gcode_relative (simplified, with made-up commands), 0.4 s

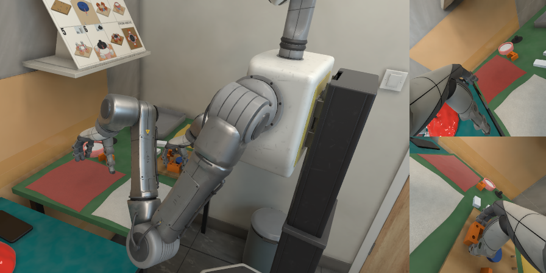R 427 -60 42, 0 -1 -100, 99 15 -1, 47, tips 13 18 134, 26 81 136, 7 81 135, -11 47 60. L 487 264 196, 0 0 -100, -100 0 0, 104, tips 9 10 133, 25 -112 135, 6 -113 135, -11 -113 131. Base. Camera -118 771 696, 40 -79 -46, -86 -50 10

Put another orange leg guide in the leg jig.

T1 G91 G1 X0.0 Y0.0 Z-3.7 A0.0 B0.0 C0.0 S32.0
